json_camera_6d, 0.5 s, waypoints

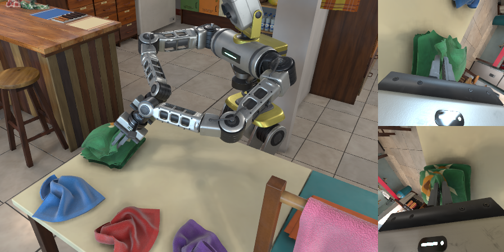R -226 -8 1317, -59 59 56, 73 68 5, 7. L -269 66 1209, -63 63 46, -74 -66 -13, 8. Base. Camera 1659, 1 -83 -56
{"right": {"position": [-0.226, -0.008, 1.317], "rotation": [0.351, -0.437, 0.828, 0.731, 0.681, 0.050], "gripper": 0.007}, "left": {"position": [-0.269, 0.066, 1.209], "rotation": [-0.222, 0.420, -0.880, -0.743, -0.657, -0.126], "gripper": 0.008}, "base": [0.000, 0.000, 0.000]}

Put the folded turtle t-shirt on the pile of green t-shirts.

{"right": {"position": [-0.208, 0.008, 1.323], "rotation": [0.342, -0.441, 0.830, 0.734, 0.677, 0.058], "gripper": 0.006}, "left": {"position": [-0.250, 0.082, 1.213], "rotation": [-0.242, 0.430, -0.870, -0.744, -0.658, -0.118], "gripper": 0.007}, "base": [0.000, 0.000, 0.000]}
